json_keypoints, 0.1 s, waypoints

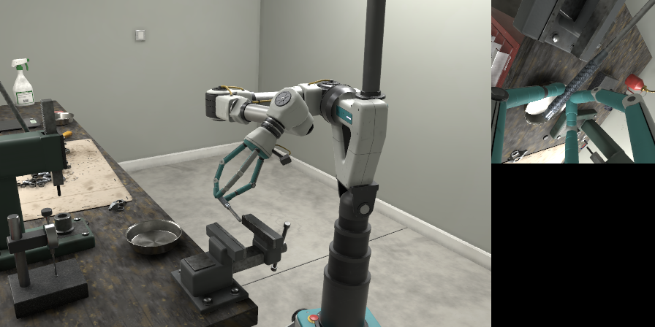R 494 234 170, 66 25 -71, 66 25 71, 6, tips 0 -18 199, -1 3 195, -7 1 200. Base. Camera 659 1276 655, -20 -91 -35, -98 21 2
{"arm": {"points": [413.9, 204.3, 254.4, 485.1, 230.7, 160.6, 502.1, 237.0, 178.7], "thumb": [0.0, -17.9, 198.8], "index": [-1.0, 2.7, 195.0], "middle": [-6.7, 1.2, 199.5]}, "base": [0.0, 0.0, 0.000]}

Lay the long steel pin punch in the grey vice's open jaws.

{"arm": {"points": [414.9, 201.6, 255.1, 475.0, 224.1, 149.5, 513.6, 238.9, 190.9], "thumb": [1.0, 14.0, 186.5], "index": [-24.3, -14.6, 180.3], "middle": [25.2, -23.9, 178.5]}, "base": [-6.4, 11.4, -0.007]}
